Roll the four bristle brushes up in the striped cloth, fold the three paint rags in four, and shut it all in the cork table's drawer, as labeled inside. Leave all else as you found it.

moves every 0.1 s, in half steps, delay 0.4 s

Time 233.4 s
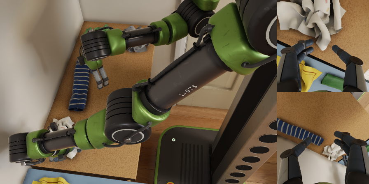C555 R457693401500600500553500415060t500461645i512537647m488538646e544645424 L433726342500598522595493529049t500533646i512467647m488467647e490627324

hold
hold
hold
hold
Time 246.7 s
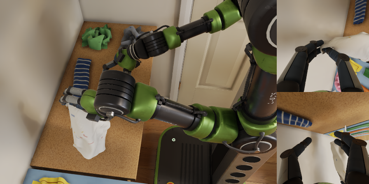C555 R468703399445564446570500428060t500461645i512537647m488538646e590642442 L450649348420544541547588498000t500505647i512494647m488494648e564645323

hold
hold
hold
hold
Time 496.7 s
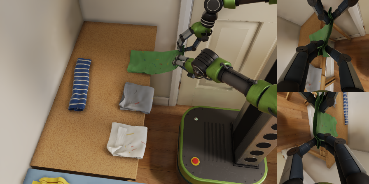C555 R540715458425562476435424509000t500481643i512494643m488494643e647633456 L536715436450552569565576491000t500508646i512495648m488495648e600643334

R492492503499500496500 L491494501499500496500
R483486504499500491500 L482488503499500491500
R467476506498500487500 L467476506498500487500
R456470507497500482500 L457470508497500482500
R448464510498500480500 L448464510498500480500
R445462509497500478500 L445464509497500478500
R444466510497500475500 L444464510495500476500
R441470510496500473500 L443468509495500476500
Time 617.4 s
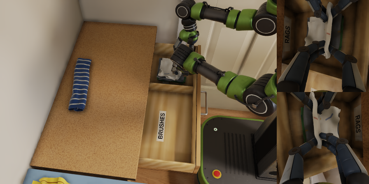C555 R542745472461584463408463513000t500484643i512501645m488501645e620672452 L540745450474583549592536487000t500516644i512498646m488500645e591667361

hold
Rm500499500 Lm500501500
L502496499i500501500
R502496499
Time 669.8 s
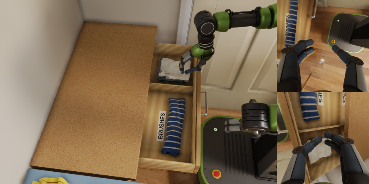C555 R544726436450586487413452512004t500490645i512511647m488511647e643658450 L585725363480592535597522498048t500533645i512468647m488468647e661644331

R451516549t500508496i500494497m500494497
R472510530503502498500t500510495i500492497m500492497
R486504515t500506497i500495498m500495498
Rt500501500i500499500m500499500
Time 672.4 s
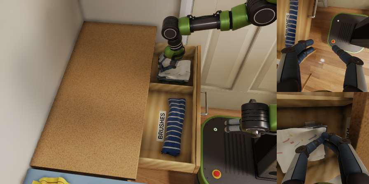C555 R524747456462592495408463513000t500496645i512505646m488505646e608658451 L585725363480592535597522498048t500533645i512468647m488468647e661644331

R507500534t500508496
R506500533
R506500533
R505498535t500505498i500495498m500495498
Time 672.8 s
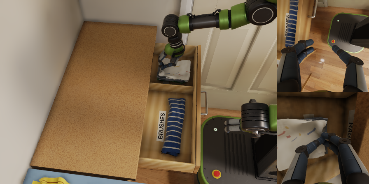C555 R524749461462592495408463513000t500497644i512504646m488504646e608658452 L585725363480592535597522498048t500533645i512468647m488468647e661644331

R505498535t500500501i500499500m500499500
R505498535t500500501
R507500534t500500499i500499500m500499500
R506498533t500501500
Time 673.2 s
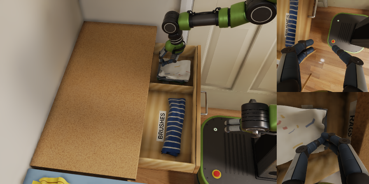C555 R525749466462592495408463513000t500498644i512504646m488504646e608658453 L585725363480592535597522498048t500533645i512468647m488468647e661644331

R506494533t500501499
R506486530i500498499m500498499
R505480528
R503478522
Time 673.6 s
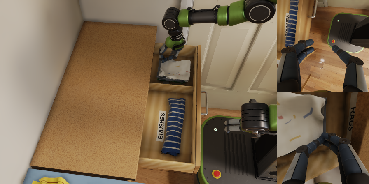C555 R526749473462592495408463513000t500496645i512505646m488505646e607658454 L585725363480592535597522498048t500533645i512468647m488468647e661644331

R503480518t500502499
R504486512
hold
hold
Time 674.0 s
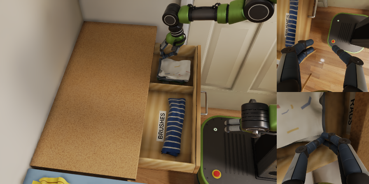C555 R527747477462592495408463513000t500496645i512505646m488505646e607658455 L585725363480592535597522498048t500533645i512468647m488468647e661644331

hold
hold
hold
R508484497501500504500
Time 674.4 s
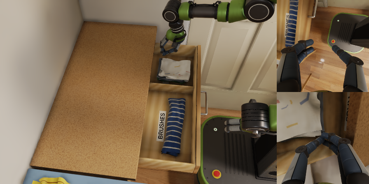C555 R527745480462592495408463513000t500496645i512504646m488504646e608658455 L585725363480592535597522498048t500533645i512468647m488468647e661644331

R514468492501500509500
R525444487502500513500
R534426483502500516500
R541416478502500520500
R548414474503500525500
R551416471504500527500
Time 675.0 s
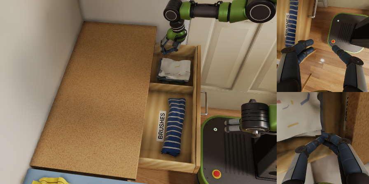C555 R528742479460591495409461513000t500496645i512504646m488504646e613659453 L585725363480592535597522498048t500533645i512468647m488468647e661644331

R550420470504500527500
R543430474505500524500
R534446479503500518500
R522466487501500512500
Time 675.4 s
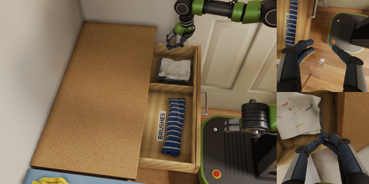C555 R534731476451587496413452512000t500496645i512504646m488504646e624660449 L585725363480592535597522498048t500533645i512468647m488468647e661644331

hold
hold
hold
hold
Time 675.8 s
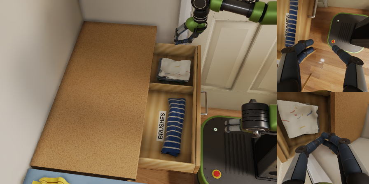C555 R541718472440580498421440511000t500496645i512504646m488504646e641658442 L585725363480592535597522498048t500533645i512468647m488468647e661644331

hold
hold
hold
hold
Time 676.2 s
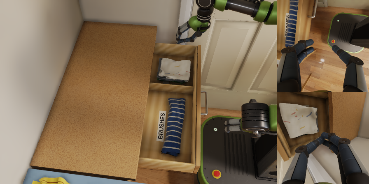C555 R542717471438579498422439511000t500496645i512504646m488504646e642658442 L585725363480592535597522498048t500533645i512468647m488468647e661644331

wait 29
R502494496501500502500 L497502502497500507500t500496500i500505500m500505500
R507488493501500504500t500493501i500507501m500507501 L493506505496500515500
R512478486502500506500t500479502i500518501m500518501 L488510511494500526500t500496500i500505500m500505500
R517472483500500507500t500474501i500524500m500524500 L485514513492502537500t500496500i500505500m500505500
R519468482501500509500t500476500i500523500m500523500 L482516516491502543500t500496500i500505500m500505500
R518466480501500509500t500486499 L480516517491502546500t500496500i500505500m500505500
R519466479501500509500 L478518518491500546500t500496500i500505500m500505500
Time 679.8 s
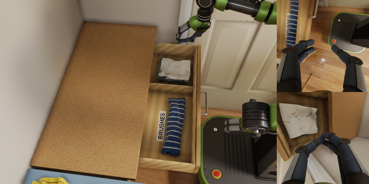C555 R542716471438578498422438511000t500495645i512505646m488505646e643658441 L585725364477591534597525498043t500531645i512471647m488471647e661644329

R518466480501500509500 L476518517491500546500t500496500i500505500m500505500
R518466480501500512500 L476520517491500546500t500496500i500505500m500505500
R518466480501500512500 L477520519494502546500t500496500i500505500m500505500
R519466482500500510500 L478522521495500545500t500496500i500505500m500505500
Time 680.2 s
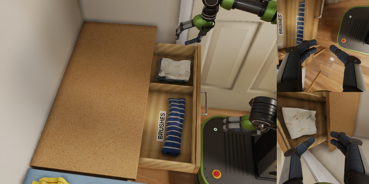C555 R545711468434575499425435511045t500468646i512530647m488530647e648656440 L581728366458586529589545495033t500526645i512476647m488477647e660641313

R519468482501500509500 L478526521498496546500t500496500i500505500m500505500
R519468482501500509500 L476528522498494546500t500496500i500505500m500505500
R518468480501500509500 L476530522501492546500t500496500i500505500m500505500
R518466480501500512500 L475534520502490545500t500496501i500505500m500505500
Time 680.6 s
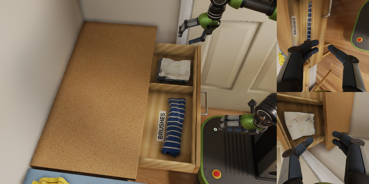C555 R548705464430571500429430510050t500466645i512533647m488533647e657653437 L576731369435572524573568492021t500521645i512482647m488483647e635641289

R519466482501500512500 L475536520502488545500t500496501i500505500m500505500
R521466481501500512500 L474536519502488545500t500496500i500506500m500505500
R521466481501500509500 L476536517502488545500t500494500i500506500m500505500
R517472483500500507500 L479530515502490538500t500494500m500504500
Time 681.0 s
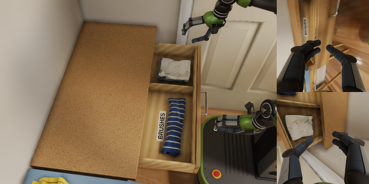C555 R550700461427568500432427510050t500466645i512533647m488533647e661652437 L573735371420557522556582492012t500517645i512487647m488488647e616644288

R514478488502500506500 L484524512502492530500t500495500
R507486493 L490514507501496519500t500498499i500503499m500502499
Lt500492496i500507497m500507497
L498502501t500485492i500512494m500512494
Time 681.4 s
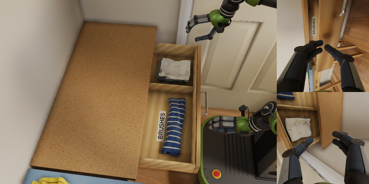C555 R553695458423564501437423509050t500466645i512533647m488533647e668648437 L568741374408534517534594496002t500512646i512493647m488493647e604651299

Lt500481489i500515492m500516492
Lt500488494i500510495m500510495
Lt500495498i500504498m500504498
R500504500 L500504500t500502501i500499501m500499501
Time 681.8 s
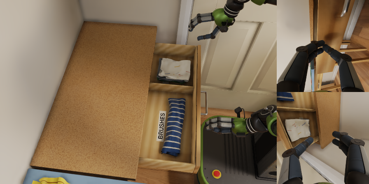C555 R555692457421562501439421509050t500466645i512533647m488533647e672646437 L566744375403521514521598497000t500507645i512497646m488496646e603654308

R500516500e500518497 L500518500i500499500e500518500
R500536500e500536497 L500536500e500536500
R501552502e500550497 L500552500e500552503
R500558500e500554497 L500558500e500556503
R500554500e500554497 L500554500e500556500
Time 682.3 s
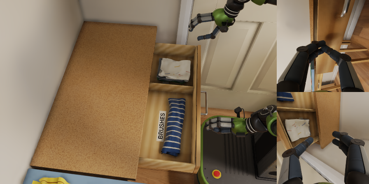C555 R555692457421562501439421509050t500466645i512533647m488533647e672646437 L566744375403521514521598497000t500505644i512498646m488498646e603654308

R500542500e500548497 L500542500e499546496
hold
hold
hold
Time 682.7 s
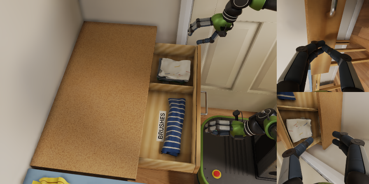C555 R555700457421562501439421509050t500466645i512533647m488533647e672655437 L565752375403521514521598497000t500506644i512497646m488497646e604663309

Lm500501499
Lt500499500i500501500
hold
hold
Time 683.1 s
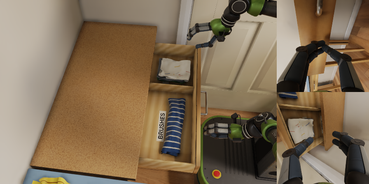C555 R555704457421561501439421509050t500466645i512533647m488533647e672659437 L565756375403521514521598497000t500506644i512497646m488497646e603667308

L496498501
L487498502
L481498504498500501500
L478500503
L478500503
L480500502
L481500504
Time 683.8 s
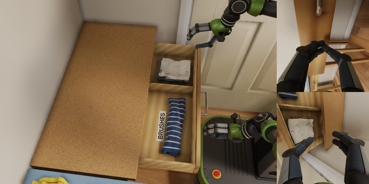C555 R555704457421562501439421509050t500466645i512533647m488533647e672659437 L565756376403521514521598497000t500506645i512497646m488497646e604667308

L482500503
L481500504
R500500500 L475500503
L469500505
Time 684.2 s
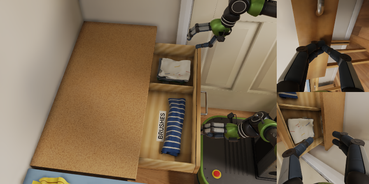C555 R555704457421562501439421509050t500466645i512533647m488533647e672659437 L561756376403521514520598497000t500506645i512497646m488497646e608667308

L466500507
L463502507
L460502506
L456500507
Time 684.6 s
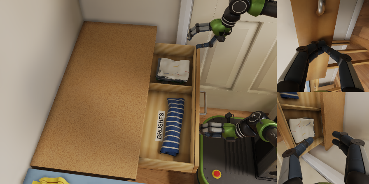C555 R555704457421561501439421509050t500466645i512533647m488533647e672659437 L559756376403521514520598497000t500506645i512498645m488498645e611667308

L454500508
L451500507
L450500509
L450500509
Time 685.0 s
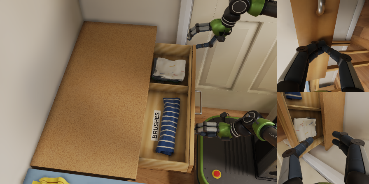C555 R555704457421561501439421509050t500466645i512533647m488533647e672659437 L554756377403521514520598497000t500506645i512498645m488498645e616667310

L450500509
L448500510
L448500510
L448500510
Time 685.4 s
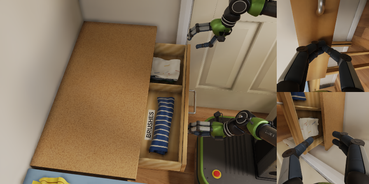C555 R555704457421561501439421509050t500466645i512533647m488533647e672659437 L547756378403521514520598497000t500506645i512498645m488498645e620668313

L448500510
L448500510
L448500510
L447500508
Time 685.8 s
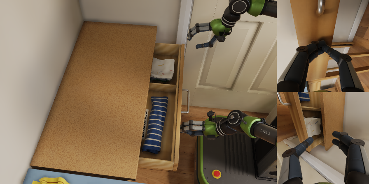C555 R555704457421561501439421509050t500466645i512533647m488533647e672659437 L539756379403521514520598496000t500506645i512498645m488498645e623669318

L445500509
L445500509
L448500510
L448500510
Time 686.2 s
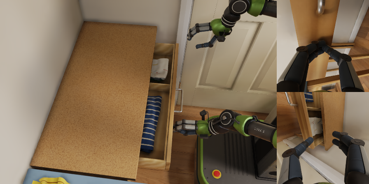C555 R555704457421561501439421509050t500466645i512533647m488533647e672659437 L532756380403521514520598496000t500506645i512498645m488498645e623670323

L448500510
L448500510
L448500510t500500499
L450500509
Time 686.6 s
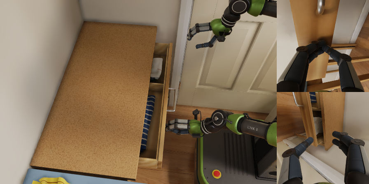C555 R555704457421561501439421509050t500466645i512533647m488533647e672659437 L524756381403521514520598497000t500506645i512498645m488498645e620671329

L451500510
L453498509t500499500
L454498508
L457498508
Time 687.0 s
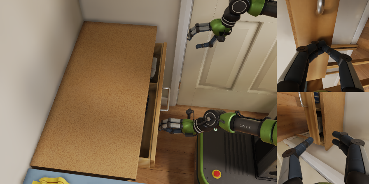C555 R555704457421561501439421509050t500466645i512533647m488533647e672659437 L517756382403520514520598497000t500506645i512498645m488498645e618672333

L460500509m500499501
L464500508
L466500507
L469498508
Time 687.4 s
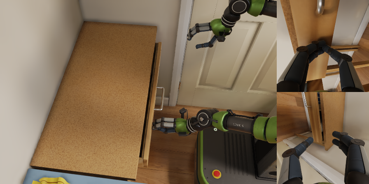C555 R555704457421561501439421509050t500466645i512533647m488533647e672659437 L511756383403521514520598497000t500507644i512499645m488499645e614672336

R500500500 L470498506
hold
hold
hold
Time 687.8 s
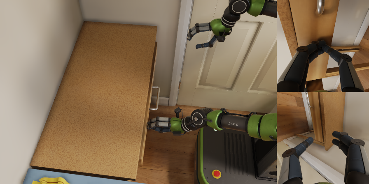C555 R555704457421561501439421509050t500466645i512533647m488533647e672659437 L506756384403521514520598496000t500507645i512499645m488498645e610672339

hold
hold
L489500505
L486500505
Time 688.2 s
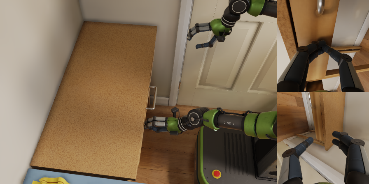C555 R555704457421562501439421509050t500466645i512533647m488533647e672659437 L503756384403521514520598496000t500507645i512499645m488499645e608672340

L483498504
L483498504
L483498504
L483498504
L483498504
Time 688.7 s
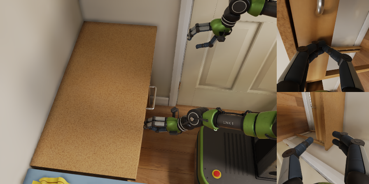C555 R555704457421561501439421509050t500466645i512533647m488533647e672659437 L502756384403521514520598496000t500507645i512499645m488498645e608672341

L483498504
L485498506
L485498506
L485498506
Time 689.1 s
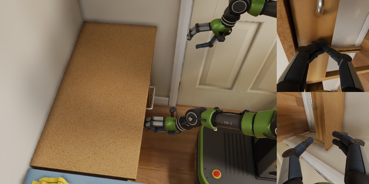C555 R555704457421562501439421509050t500466645i512533647m488533647e672659437 L500756385403521514520598496000t500507645i512499645m488499645e606672342

L483498504
L483498504
L483498504
L485498506
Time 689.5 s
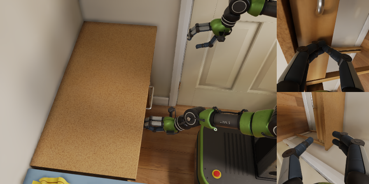C555 R555704457421562501439421509050t500466645i512533647m488533647e672659437 L499756385403521514520598496000t500507645i512499645m488499645e605672342

L485500506
L485498506
L483498504i500499500
L483498504
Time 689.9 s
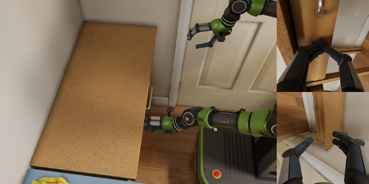C555 R555704457421562501439421509050t500466645i512533647m488533647e672659437 L497756385403521514520598496000t500507645i512499645m488499645e604672343

L483498504
L483498504
L485498506t500493497i500503499m500503499
L485498506t500486493i500509496m500509496
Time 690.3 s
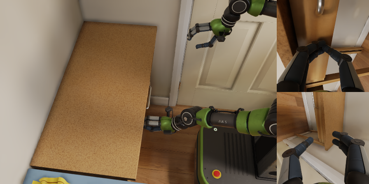C555 R555704457421562501439421509050t500466645i512533647m488533647e672659437 L496756385403521514520598496000t500507645i512499645m488499645e602672344

L486498505t500482490i500513494m500513494
L483498504
L483498504i500512494m500512494
Lt500484491
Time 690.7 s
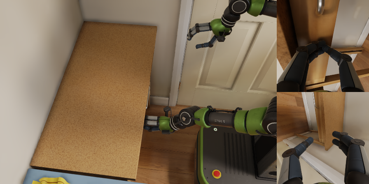C555 R555704457421562501439421509050t500466645i512533647m488533647e672659437 L494756386403521514520598496000t500505644i512499645m488499645e601671345

hold
hold
L500496503
L514496500
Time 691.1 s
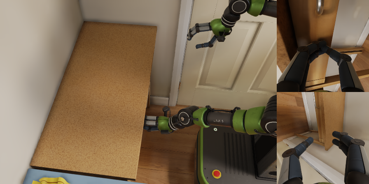C555 R555704457421561501439421509050t500466645i512533647m488533647e672659437 L494757386403521514521598496000t500504643i512500644m488501644e600671345

L538496498
L563496492
L578496489
L580494488
L580490488
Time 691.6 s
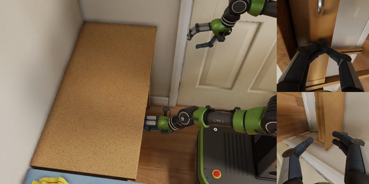C555 R555704457421562501439421509050t500466645i512533647m488533647e672659437 L494756386403521514520598497000t500504643i512500644m488500644e600671345

L578484486500500497500
L574474484501500494500
L571466482499500491500t500486493i500510495m500510495
L565456481499500488500t500493497i500504498m500504498
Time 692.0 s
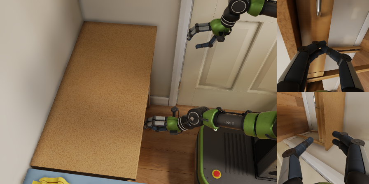C555 R555704457421562501439421509050t500466645i512533647m488533647e672659437 L506756384403521514521598497000t500504643i512500645m488500644e612672338

L559452480499500488500t500499500i500499500m500499500
L549454483497500490500t500502501i500497501m500497501
L537464486499500491500
L521476492
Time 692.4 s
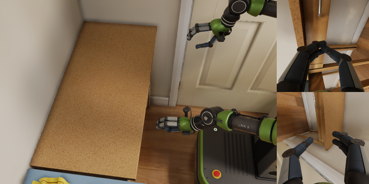C555 R555704457421562501439421509050t500466645i512533647m488533647e672659437 L517753382404523514523597497000t500504643i512500645m488500645e620671331

hold
L504496499
hold
hold
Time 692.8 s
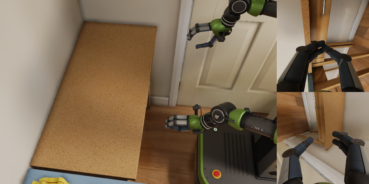C555 R555704457421562501439421509050t500466645i512533647m488533647e672659437 L525746379406530513530595496000t500506644i512497646m488498645e628669323

hold
L503490493500500497500t500504500i500496501m500496501
L508476487501502494500t500516502i500483503m500483503
L513458476500504490500t500528502i500473502m500469502
L518446470500504486500t500530500i500470500m500468500
